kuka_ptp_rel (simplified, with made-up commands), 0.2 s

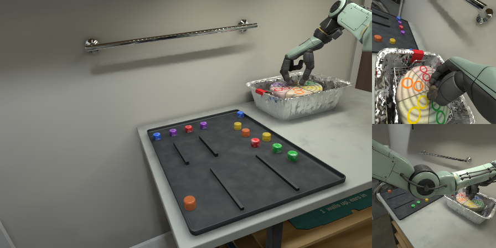R joints 7 53 49 35 -88 -66, 804 32 111, 0 0 -100, 46 89 0, 21, tips 20 36 148, 31 76 149, 8 76 150, -14 49 76. Torso joints 602. Camera -122 405 386, 91 7 -41, 3 -99 -10

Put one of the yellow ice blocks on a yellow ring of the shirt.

PTP_REL {A1 -0.61, A2 -0.90, A3 4.36, A4 -0.33, A5 -2.29, A6 2.88}
GRIP(20.0)
SET_thumb({thumb_x -0.1, thumb_y 1.5, thumb_z 0.0})
SET_middle({middle_x 0.0, middle_y -1.9, middle_z 0.0})
SET_ring({ring_x 0.0, ring_y 0.4, ring_z 1.4})
